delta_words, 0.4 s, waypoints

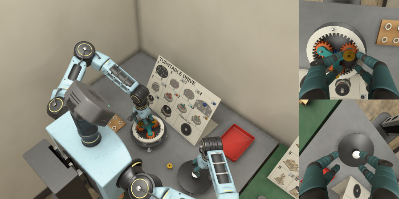R 195 1159 506, 0 100 0, -100 0 -2, 46, tips 19 -31 131, 19 31 131, -19 31 131, -19 -31 131. L -81 1201 794, 0 100 0, -75 0 66, 29, tips 19 23 131, 19 -22 131, -19 -22 131, -19 22 131. Base. Camera 1310, -3 79 61, 100 4 0

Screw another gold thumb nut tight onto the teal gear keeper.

R right 0 close 1i500500500m500500500r500500500 L left 17 away 3 ccw 59 close 1t500500500i500500500m500501500r500500500 B500500500
